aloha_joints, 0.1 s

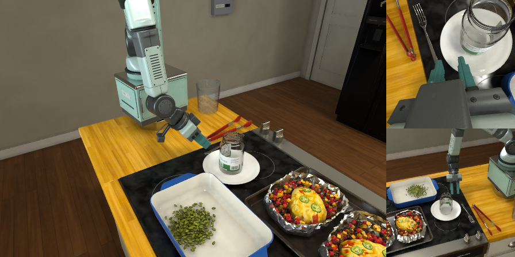R joints 29 50 8 122 72 36 -168, 403 -39 95, 20 61 -77, 96 -27 4, 30. Camera 990 -536 611, -68 52 -52, 62 78 -2
[0.498, 0.874, 0.134, 2.127, 1.255, 0.621, -2.932, 0.32]

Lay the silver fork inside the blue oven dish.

[0.391, 0.808, 0.144, 2.219, 1.313, 0.450, -2.931, 0.32]
